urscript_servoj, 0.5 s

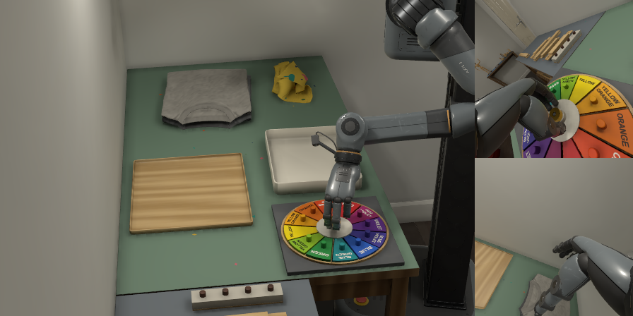R joints 107 33 -67 71 -106 88 -120, 588 91 488, 0 0 -100, 100 0 0, 96, tips 17 -13 122, 29 106 123, 6 107 125, -18 107 121. L joints -49 23 3 129 -14 -78 90, 219 486 53, 0 0 -100, -10 -100 0, 35, tips 19 -20 124, 26 -72 124, 6 -72 124, -13 -40 63. Torso joints 717. Base. Camera 130 2055 1189, 17 -83 -52, -98 -18 -3
servoj([1.8754, 0.5781, -1.1737, 1.2363, -1.8443, 1.5347, -2.0928]) # right
rq_move(0) # right
set_thumb([0.017, -0.013, 0.122]) # right
set_index([0.029, 0.106, 0.123]) # right
set_middle([0.006, 0.107, 0.125]) # right
set_ring([-0.018, 0.107, 0.121]) # right
servoj([-0.8584, 0.4028, 0.0562, 2.2553, -0.2394, -1.3579, 1.5692]) # left
rq_move(161) # left
set_thumb([0.019, -0.020, 0.124]) # left
set_index([0.026, -0.072, 0.124]) # left
set_middle([0.006, -0.072, 0.124]) # left
set_ring([-0.013, -0.040, 0.063]) # left
set_torso([0.717])
set_base([0.000, 0.000, 0.0000])

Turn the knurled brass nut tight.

servoj([1.8763, 0.5769, -1.1735, 1.2332, -1.8439, 1.5351, -2.0946]) # right
servoj([-0.6650, 0.2798, 0.0935, 2.1831, -0.2903, -1.6798, 1.7572]) # left
rq_move(160) # left
set_thumb([0.017, -0.021, 0.123]) # left
set_index([0.026, -0.073, 0.125]) # left
set_middle([0.006, -0.073, 0.125]) # left
set_ring([-0.013, -0.040, 0.066]) # left
set_base([0.000, 0.000, -0.0001])
